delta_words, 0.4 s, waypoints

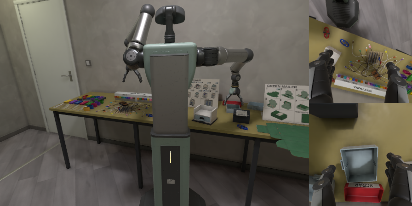R 684 576 1590, 0 100 -1, -94 1 33, 126, tips 0 -73 145, 23 71 147, 0 71 147, -23 72 147. L -202 322 1558, -1 100 0, -99 -1 10, 126, tips 0 76 145, 23 -74 147, 0 -74 147, -23 -74 147. Base. Camera 659, -1 32 95, 100 4 0

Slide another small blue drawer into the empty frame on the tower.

R right 7 down 26 away 17t500500500i500501501m500501500r500500500 L right 0 tipaway 0 B500500500
